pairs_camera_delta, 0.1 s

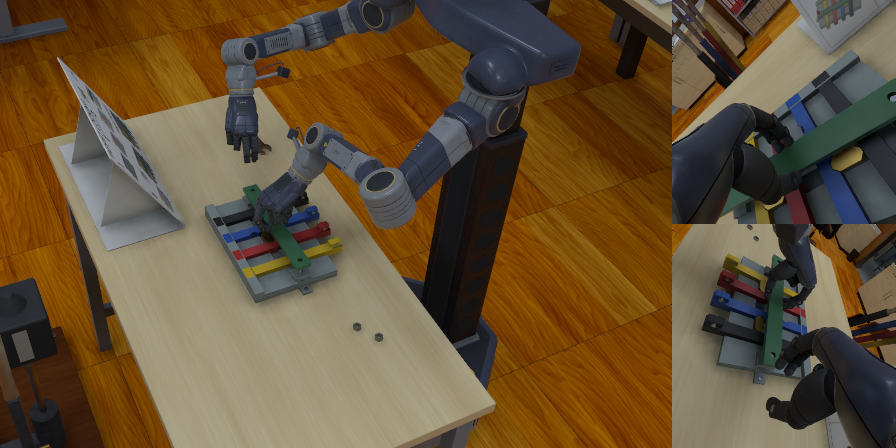R -209 -177 2099, -5 72 69, 10 69 -71, 35, tips 14 22 124, 24 71 125, 7 71 126, -10 40 66, -22 39 59. L -140 -4 2000, -3 75 66, 89 -29 36, 30, tips 16 -24 124, 24 -69 126, 7 -69 125, -10 -43 56, -22 -42 51. Base. Camera 2307, 5 -72 -69

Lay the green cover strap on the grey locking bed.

R: rotation rx=+0.0 ry=+0.0 rz=+0.0 thumb thumb_x=+0 thumb_y=+0 thumb_z=+0 index index_x=+0 index_y=-1 index_z=+0 middle middle_x=+0 middle_y=+0 middle_z=+0 ring ring_x=+0 ring_y=+0 ring_z=+0 little little_x=+1 little_y=+1 little_z=-1 | L: position x=+0 y=+0 z=+0 rotation rx=+0.1 ry=-0.3 rz=+0.3 grip=-15 thumb thumb_x=+4 thumb_y=-33 thumb_z=-13 index index_x=-3 index_y=+18 index_z=-5 middle middle_x=-2 middle_y=+16 middle_z=-6 ring ring_x=+0 ring_y=+0 ring_z=+0 little little_x=+0 little_y=+0 little_z=+0 | base forward=+0 left=+0 turn_left=+0.0
